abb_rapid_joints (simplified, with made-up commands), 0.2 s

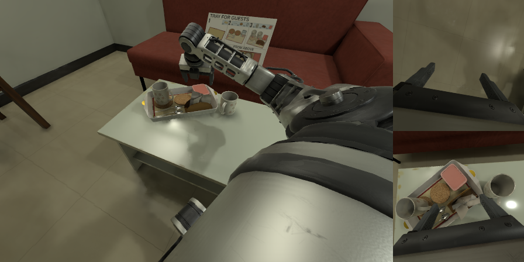R joints 42 56 -28 93 37 -101 69, 500 -473 170, 26 -40 -88, -84 -54 -1, 96. L joints 39 96 -40 67 97 -75 -7, 350 685 208, 25 8 -97, 34 -94 1, 107. Torso joints 32. Base. Head -45 48. Camera 96 -56 500, 47 -47 -74, -71 -71 0
T_ROB_R: MoveAbsJ [42.4,55.7,-27.7,93.3,36.9,-100.9,69.3], v10, fine, tool0;
T_ROB_R: g_MoveTo 96.3;
T_ROB_L: MoveAbsJ [38.7,96.0,-40.4,66.9,97.3,-75.4,-7.1], v10, fine, tool0;
T_ROB_L: g_MoveTo 106.5;
Set_torso [31.5];
Set_base [0.0,0.0,0.0];
Set_head [-45.1,48.1];

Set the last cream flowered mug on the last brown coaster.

T_ROB_R: MoveAbsJ [35.6,61.3,-22.3,96.8,38.4,-108.2,85.1], v400, fine, tool0;
T_ROB_R: g_MoveTo 101.3;
T_ROB_L: MoveAbsJ [38.7,96.0,-40.4,66.9,97.2,-75.4,-7.0], v10, fine, tool0;
Set_head [-44.9,48.1];
